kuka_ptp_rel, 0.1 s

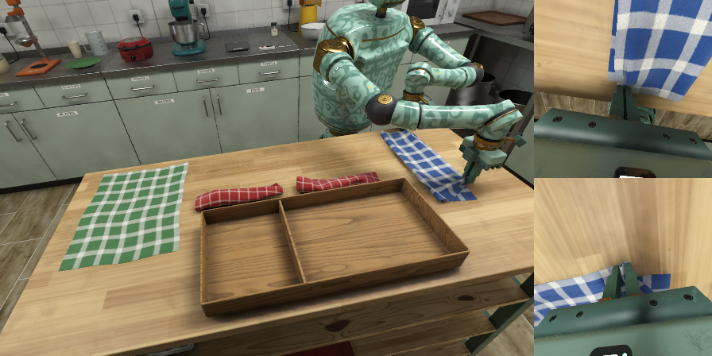R joints 87 18 -70 60 108 -116 13, 639 -152 14, 0 1 -100, 90 -45 0, 9. L joints 81 6 -84 117 118 -128 -55, 332 -31 14, 0 0 -100, -48 -88 0, 2. Torso joints 227. Base. Camera 837 -1034 606, -65 43 -63, 59 81 -6

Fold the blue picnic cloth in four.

R: PTP_REL {A1 0.67, A2 0.44, A3 0.07, A4 0.45, A5 1.06, A6 -1.00, A7 0.58}
R: GRIP(4.9)
L: PTP_REL {A1 0.79, A2 -0.20, A3 0.13, A4 0.04, A5 0.78, A6 0.12, A7 0.29}
L: GRIP(0.0)
